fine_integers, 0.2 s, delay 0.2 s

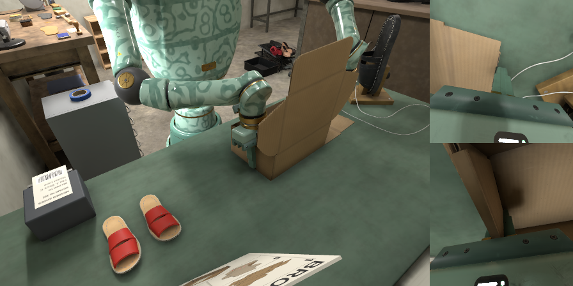R 500 -82 21, 14 0 -99, -6 100 -1, 9. L 443 343 13, -1 0 -100, -5 100 0, 0. Base. Camera 872 -437 502, -66 41 -63, 55 83 -5
50043,-8204,2146,-926,30047,-111,929,44276,34332,1282,827,-31340,63,0,0,0,0

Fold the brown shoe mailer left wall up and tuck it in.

50027,-8542,1334,-977,30039,-296,738,44427,33425,958,835,-31352,4,7,1,7,5
